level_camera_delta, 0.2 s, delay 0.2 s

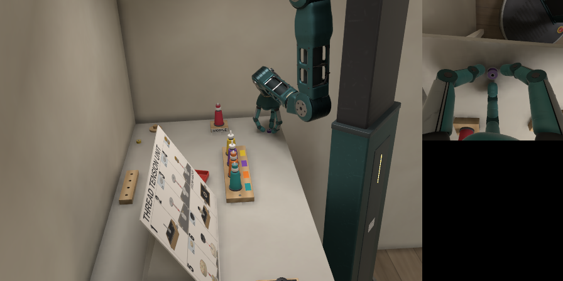R 180 802 1548, 0 100 0, -42 0 -91, 31, tips 0 -24 152, 20 12 152, -21 12 152. Base. Camera 822, -3 48 88, 100 6 0

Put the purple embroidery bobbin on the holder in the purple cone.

R500505500500500500497t500502500i499499500m502499500 B500500500
